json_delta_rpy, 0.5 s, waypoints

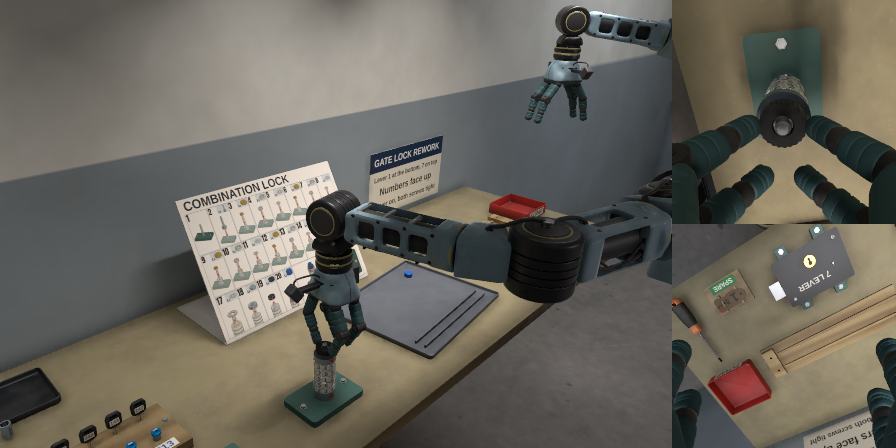R 471 -198 379, 0 0 -100, 44 90 0, 112, tips 19 -66 131, 19 66 131, -19 66 131, -19 -66 131. L 419 606 118, -3 1 -100, 100 -8 -3, 26, tips 19 21 131, 19 -22 131, -19 -14 130, -19 15 130. Base. Camera -143 1153 660, 66 -64 -39, -69 -72 2

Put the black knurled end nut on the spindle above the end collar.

{"right": {"position": {"x": -0.1, "y": -0.2, "z": 0.1}}, "left": {"position": {"x": -18.1, "y": 14.7, "z": -0.7}, "rotation": {"roll": 0.0, "pitch": 0.0, "yaw": -75.3}, "grip": 0.08, "thumb": {"thumb_x": -0.2, "thumb_y": -8.9, "thumb_z": -2.0}, "index": {"index_x": 0.0, "index_y": 13.6, "index_z": -4.2}, "middle": {"middle_x": 0.0, "middle_y": 7.9, "middle_z": -3.3}, "ring": {"ring_x": 0.0, "ring_y": -8.4, "ring_z": -3.3}}, "base": {"forward": -0.4, "left": 0.1, "turn_left": 0.0}}
